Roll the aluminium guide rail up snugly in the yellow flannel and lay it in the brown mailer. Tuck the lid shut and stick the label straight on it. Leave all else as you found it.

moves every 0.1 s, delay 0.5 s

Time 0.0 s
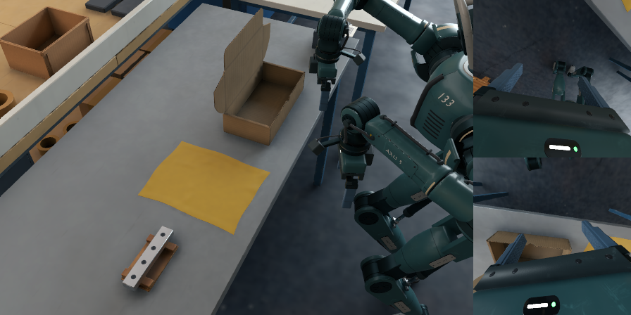C546 R557717525499600500494500400110e587673594 L559715436501600500506500600110e608672381

hold
R500497500 L500497500
R500490500e500491500 L500490500e500491500
R500482500e500482500 L500482500e500482500
R500476500e500477500 L500476500e500477500
R500476500e500477499 L500476500e500478500
R500477500e500477500 L500477500e500478500
R500483500e500480501 L500483500e500479499
R500491500e499488501 L500492500e500487499
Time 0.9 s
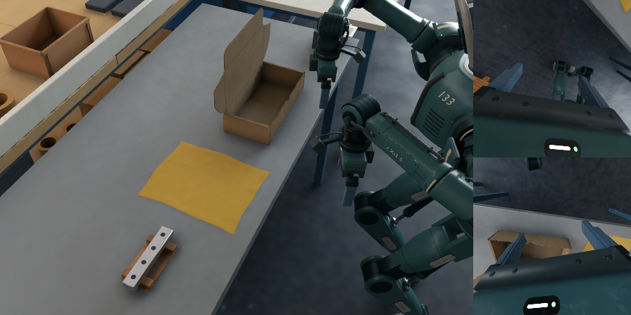C546 R557712525499600500494500400110e587669593 L559709436501600500506500600110e608668381

R500498500
L500500500
hold
hold
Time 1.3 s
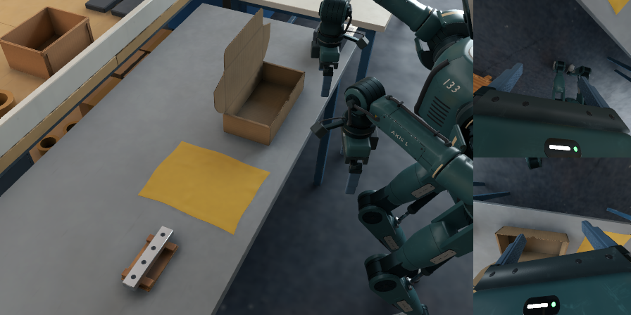C546 R557703525499600500494500400110e587659593 L559700436501600500506500600110e608659381

R508500508500515500488
R516502517500529500477
R519503521500535500500
R519503521500535500477e518495522
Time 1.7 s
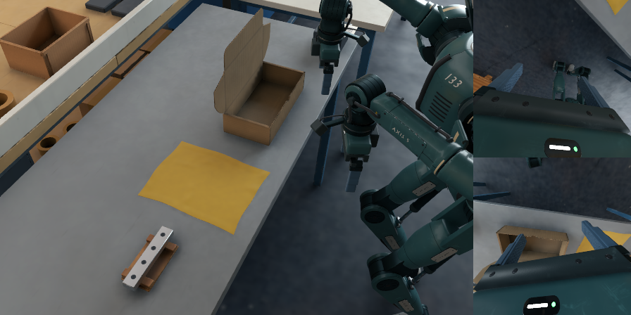C546 R557703525500600500494500400110e587659594 L559700436501600500506500600110e608658381

R519502521500535500500e520494521
R520502520500535499483e520496521
R519503521500536499500e520498520
R518503520500535499485e520498520
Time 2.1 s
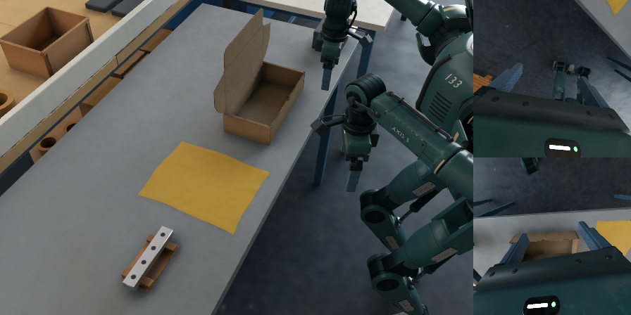C546 R562704530499600500461500408089e591658600 L559700436501600500506500600110e608658381

R519502520500535500500e521499519
R519502520500535500485e522501519
R519503521500535499500e523502518
R517503519500533499500
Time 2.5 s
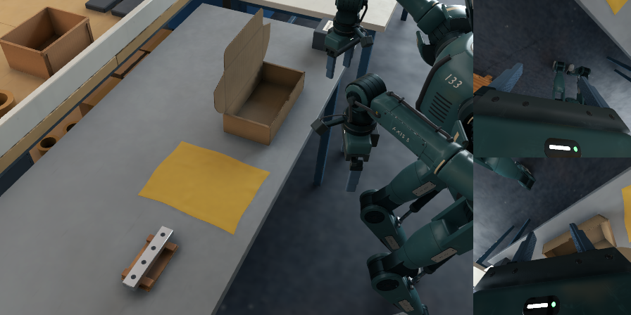C546 R571705539500600500419500441063e600656609 L559700436501600500506500600110e608658381

R511501512501521500500
hold
R500500500
hold
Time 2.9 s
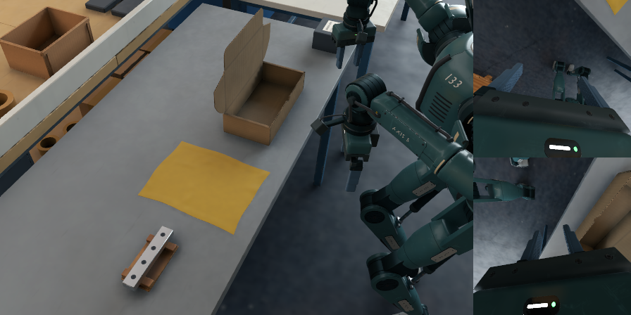C546 R580706549500600499400500495039e610656617 L559700436501600500506500600110e608658381

hold
B501502499
B503504498
B506508496
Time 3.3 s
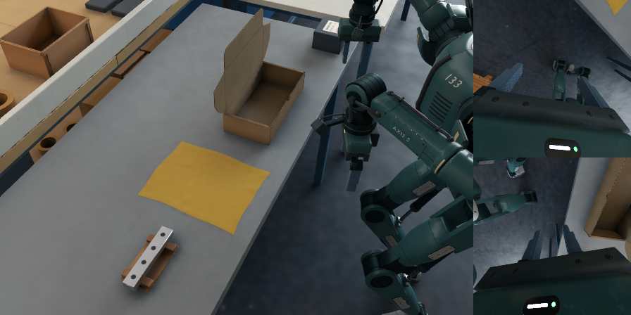C546 R582707551500600500400500507039e613657620 L559700436501600500506500600110e608658381

B508511494
B510514493
B512517491
B514520490
B516523488
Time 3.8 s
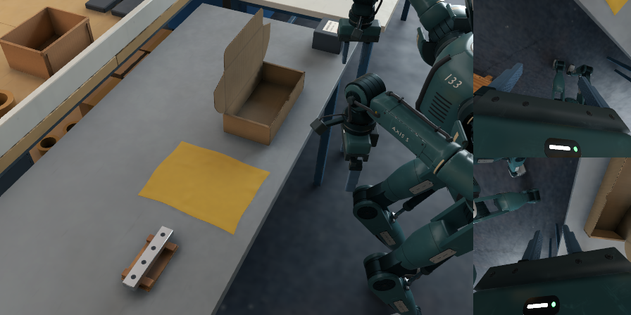C546 R581707550500600500400500508039e612657618 L557700435501600500507500600110e606658380

B518525487
B520528485
B522530484
B523532483
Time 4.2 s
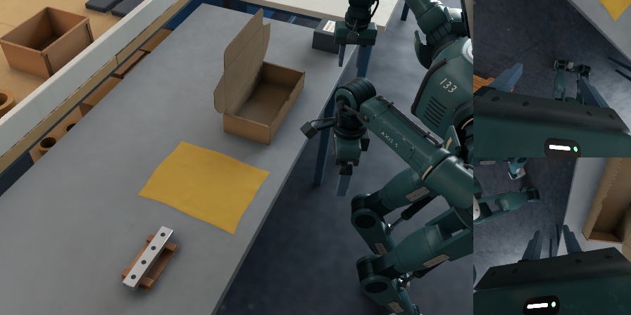C546 R577707546500600500400500510039e610657613 L551700432501600500509500600110e597658375

B524533483
B525535482
B526536481
B527538480
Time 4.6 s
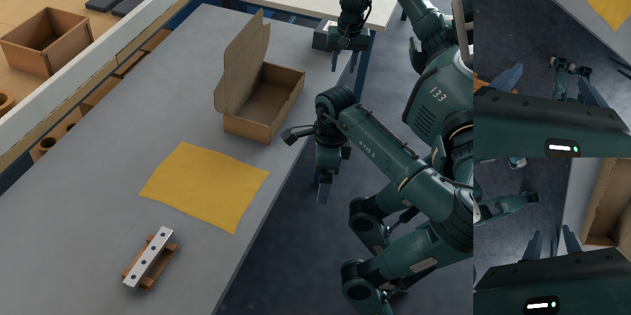C546 R569707538500600500401500514039e606657603 L537700425501600500514500599110e582658366

B528539479
B528539479
B528539480
B528539480
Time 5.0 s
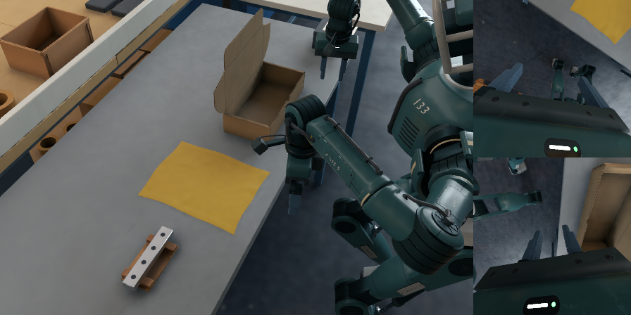C546 R560707528500600500402500520039e599657592 L522700418501600500519500598110e563658357

B529540479
B529539479
B528538480
B526536481
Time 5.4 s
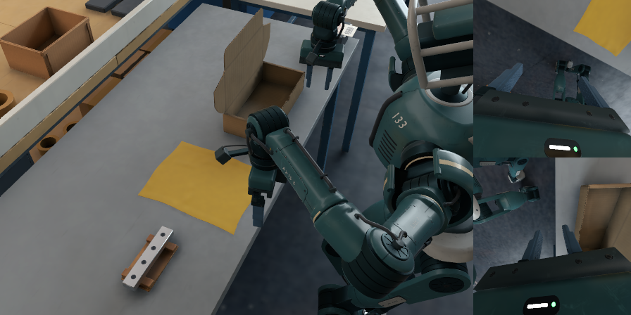C546 R550707520500600500403500525039e592657580 L506700411501600500524500597110e541658347

B525536481
B525534482
B524533483
B522531484
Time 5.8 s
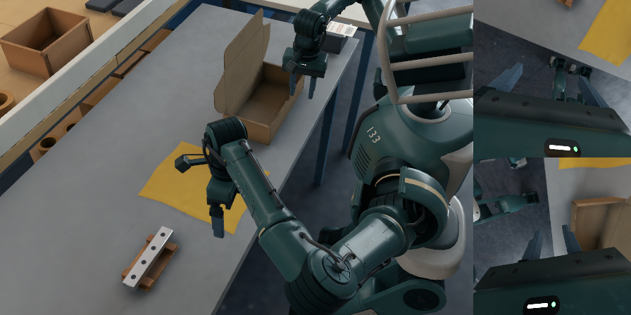C546 R537707511500600500405500531039e583657568 L487700405501600500530500595110e518658339

B520528485
B519526486
B517524488
B515521489
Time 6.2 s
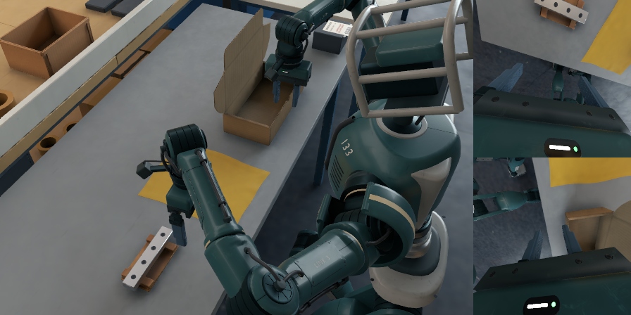C546 R526707503500600500407500536039e575657558 L470700400501600500536500593110e498658333

B513518491
B511516492
B508513493
B506509495
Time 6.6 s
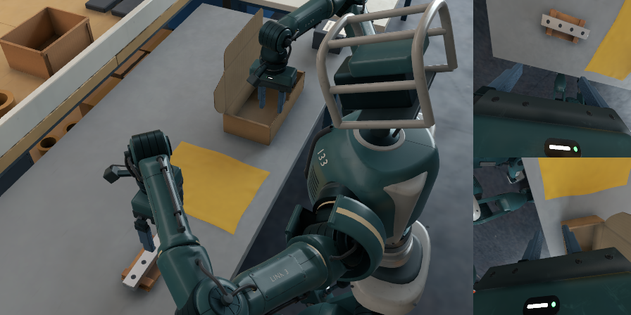C546 R517707498500600500408500540039e568657551 L456700398501600500540500592110e482658329

B504505497
B502502499
hold
hold
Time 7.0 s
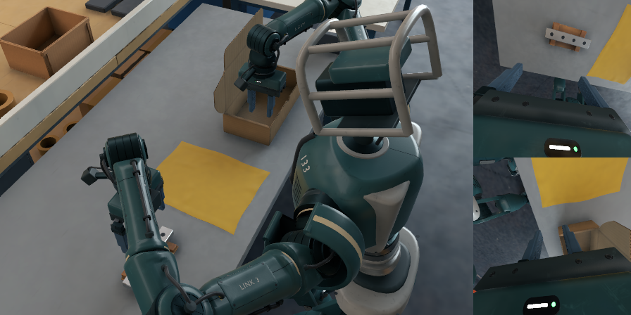C546 R510707494500600500410500543039e565657546 L447700396501600500542500591110e472658327

hold
hold
R501506498 L498511505500515500492
R503513497500501500496 L497522511500529500485
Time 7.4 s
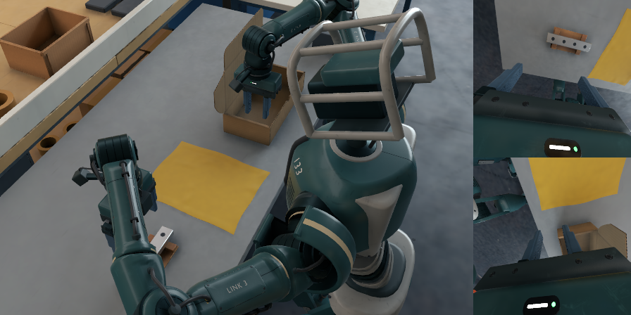C546 R509707494500600500410500543039e564657546 L445700396501600500543500590110e470658326

R503516496 L496526514500535500500
R503516496 L496526514500536500491e490505509
R503515496500501500500 L495526513500535500500e491504509
R504516496500501500496 L495526513500535500492e491505509
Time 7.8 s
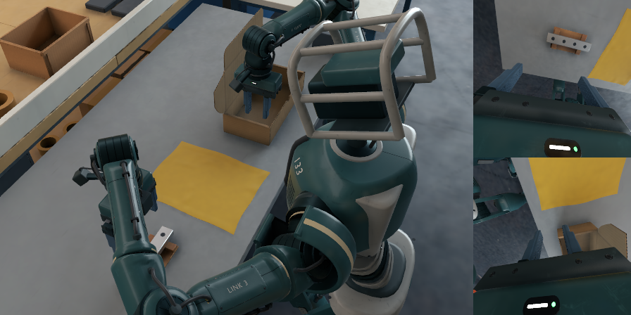C546 R509707493500600500410500543039e563657546 L445700396501600500545500589109e470658327

R504516496 L496526513501535501500
R503515496 L496526513501535501493
R503515496500501500500 L496526513500535500500
R503516496499501500496 L496526514500536500492
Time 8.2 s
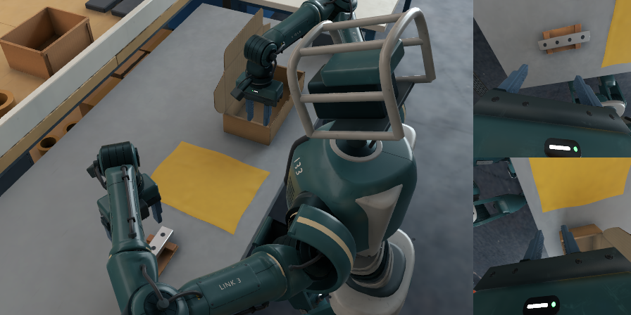C546 R511713492500600501410500544035e562659546 L444712401501600500583499555087e465661331

R503515496499501500500 L496525513500535500500e491507512
R504514496500501500500 L496524512500533501500e492506512
R502509498 L497515508500521501500e495504507
L499505503
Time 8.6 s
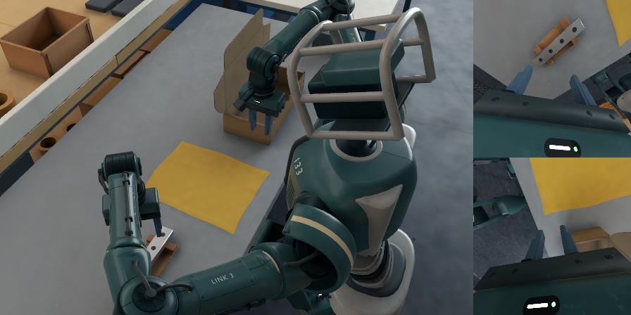C546 R512721490500600501411500545031e561661547 L442725408501600500600499500072e461665336

hold
hold
hold
L504518502501499500497
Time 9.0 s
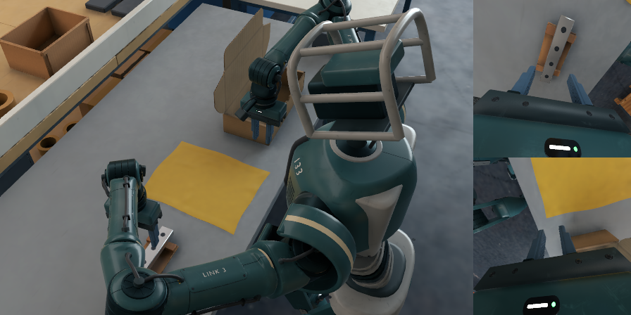C546 R513726488500600500412500547027e560663547 L440734412500600499591500458064e457668341

L507535504501499500494
L506539503500499499500
L503534501500499500496e495510506
L501528500
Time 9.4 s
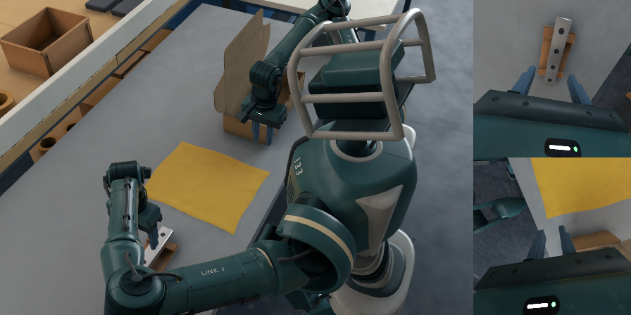C546 R513727488500600500412500547027e560663547 L440734413500600500590500456064e457668341

L501524500500500500466
L500514500
hold
L500500500
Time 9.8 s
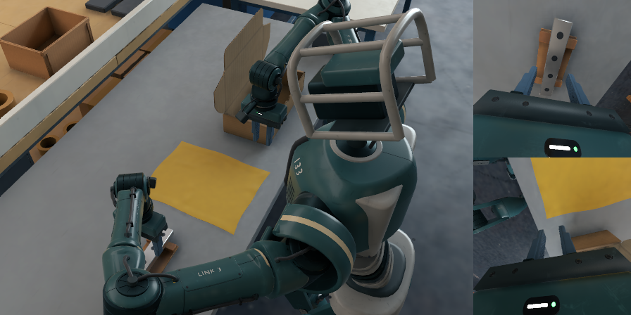C546 R513727488500600500412500547027e560663547 L442747414500600500591500458054e455673343

hold
hold
L500498500
L500487500
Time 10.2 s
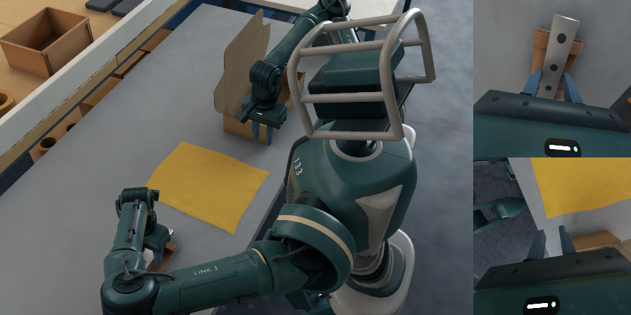C546 R513727488500600500412500547027e560663547 L442755414500600500591500458034e454675344

L500475501
L500475505
L500481511
R500500500 L500487526500501500500e493490524
L500490541e489490539
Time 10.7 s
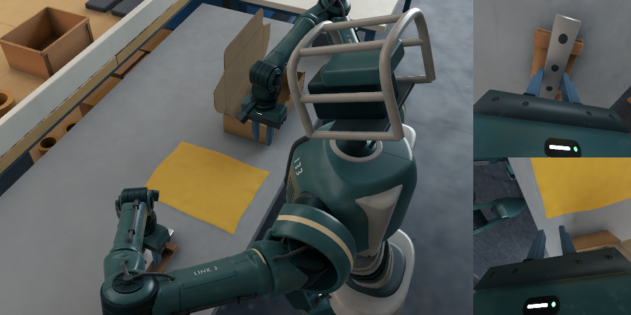C546 R513727488500600500411500547027e560663547 L442753414500600500591500458034e454675343

L500492553e488493551
L501494560500501500500e490496558
L501495563e494499561
L501496561e499501558
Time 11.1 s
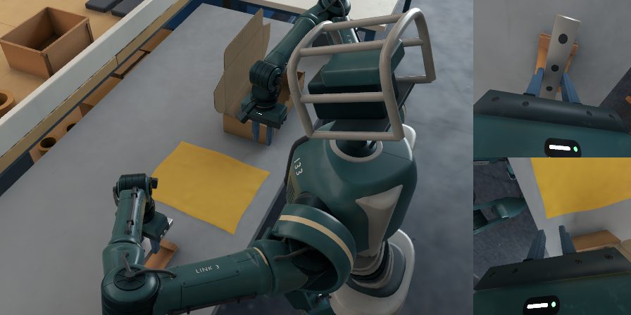C546 R513727488500600500412500547027e560663547 L443745421500600500590500457034e454671347

L501498557e502505554
L501501551e505507549
L500503550e509508548
L499505549
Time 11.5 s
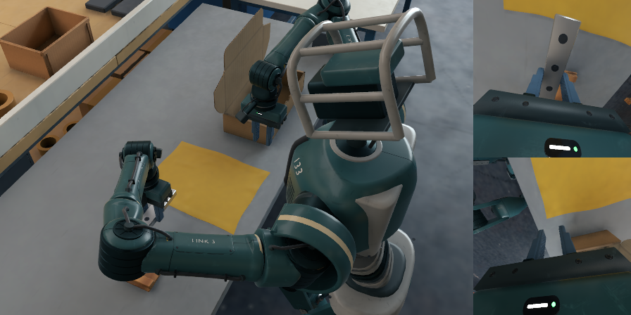C546 R513727488500600500411500547027e560663547 L443743443501600499590499456034e450669371

L499507549
L499509548
L499511545
L499512544
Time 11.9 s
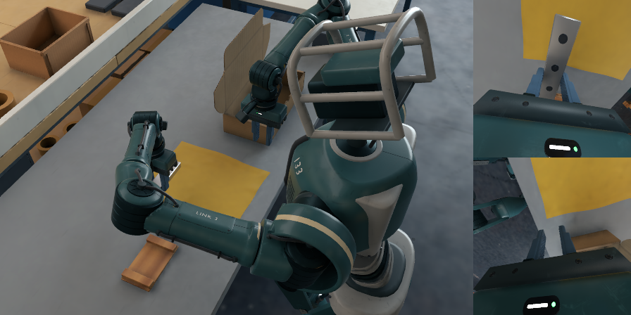C546 R513727488500600500411500547027e560663547 L444743469501600500590499456034e453672394

L499508529
L499503512
hold
R500500499 L499499499500501500500
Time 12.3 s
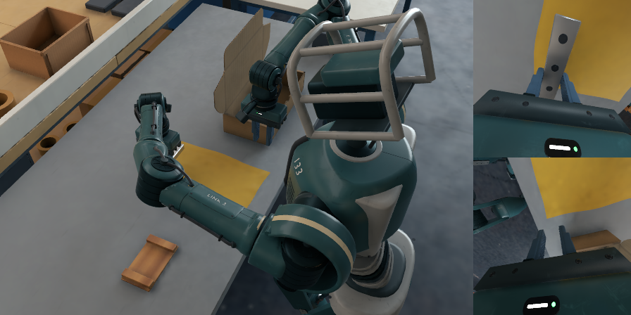C546 R513727488500600500411500547027e560663547 L444747487501600500590499456034e461680416

hold
hold
L502510505500502500500
L504519510500504500500
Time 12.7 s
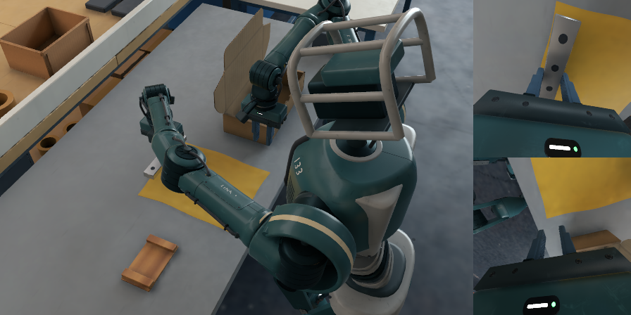C546 R513727488500600500411500547027e560663547 L444749495500600500590500456034e468685425

L505520509500505500500
L502515505500504501500
L500511502
L500509501500500500518
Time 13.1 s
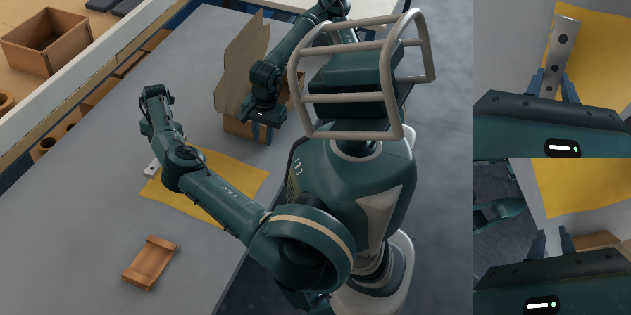C546 R513727488500600500411500547027e560663547 L445752496501600500589499454034e469686426

L500505500
hold
hold
L500497500
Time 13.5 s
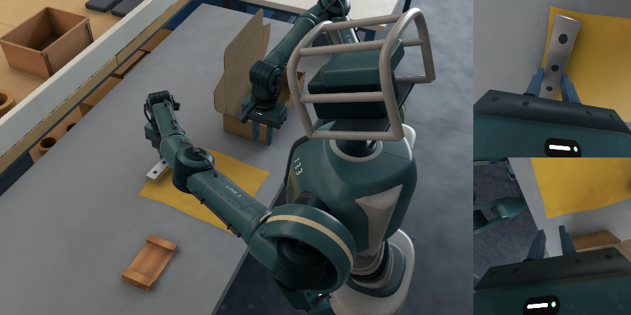C546 R513727488500600500411500547027e560663547 L446758498500600500586500450034e473692430

L500483500e497486496
L500468498500500500497
R500503500 L501468492
R499506499500501500500 L504477484500500500494
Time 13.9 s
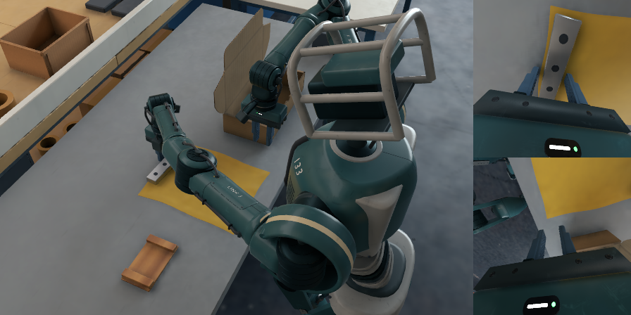C546 R513727488500600500411500547027e560663547 L446760498500600500587500450052e474693430

R499510499500502500500 L507485472
R499514499e495502499 L510488463e471475455
R498517499500501500500 L513490455500500499495e474475451
R497520499500501500500 L517492448
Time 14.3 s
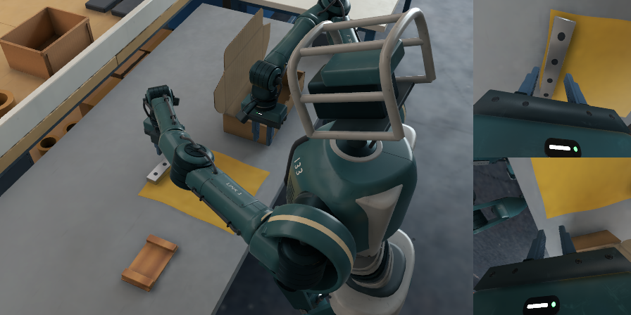C546 R513727488500600500412500547027e560663547 L446749497500600500587500450049e470685427

R497522499500502500500 L520494446500500499497
R497521499 L524497452
R497519500500501500504 L528501461e494488467
R496517502 L534506468499500500500
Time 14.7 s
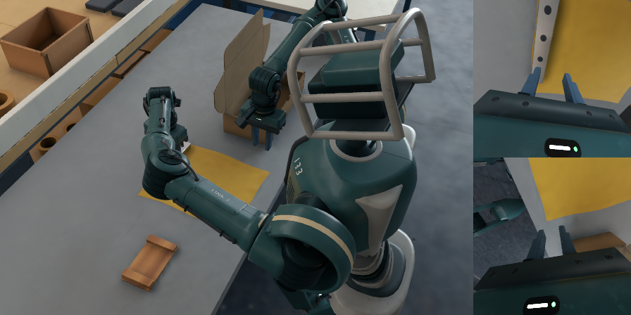C546 R513733488500600500412500548027e557665547 L450744483500600500587501450039e458675409

R496516503 L539511473
R495515503 L544517477
R495513503 L540516482499500499497e500499500
R497507503 L523509491
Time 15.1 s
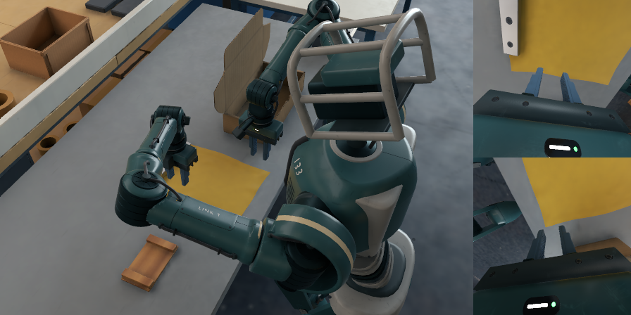C546 R511743488500600500414500550031e553668547 L461742461500600501587501450036e452668390

R499502501500500500503
hold
L500500500
hold
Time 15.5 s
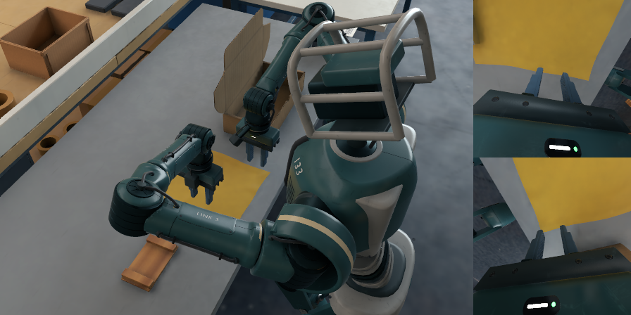C546 R509749489500600500414500550031e551672547 L478748451500600500587500450033e452667386

hold
hold
R502506499 L513508492
R503514498 L527515484
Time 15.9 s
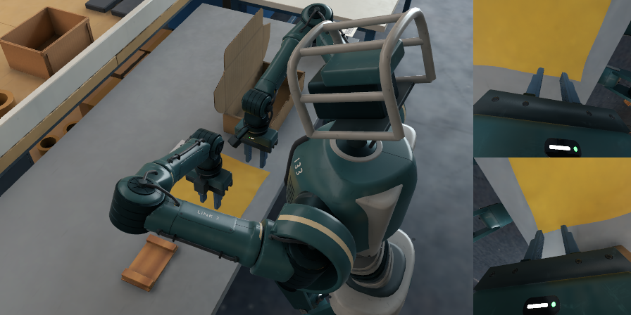C546 R509749489500600500414500550034e551672548 L478749451500600500587500450033e452667386

R503517497e493505498 L529517483
R502516498 L522515487
R501514499 L512514492
R501514500 L505514496
R500513500 L502513499e499504504
R500511500 L500512500
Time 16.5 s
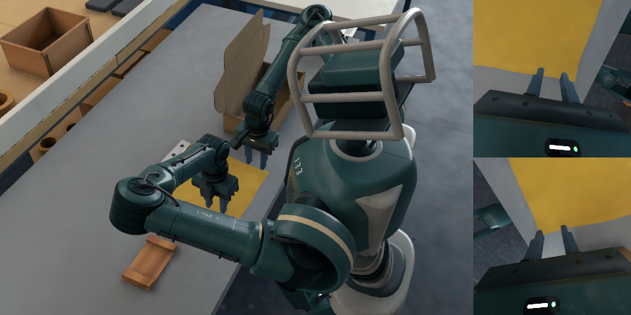C546 R510754488500600500414500550034e550674547 L487753446500600500587500450033e452668387

R501509500500500500497 L500507501
hold
hold
hold
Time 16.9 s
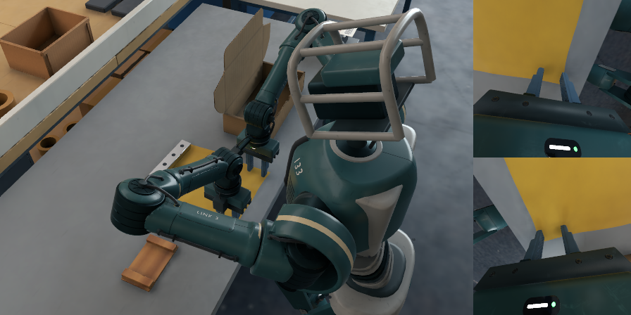C546 R510759488500600500414500550034e548676547 L490759444500600500587500450033e451671389

hold
R499506501 L499504501500500500497
R499503501499500500490 L498503501500500500490
R498503501 L497503502501500500490
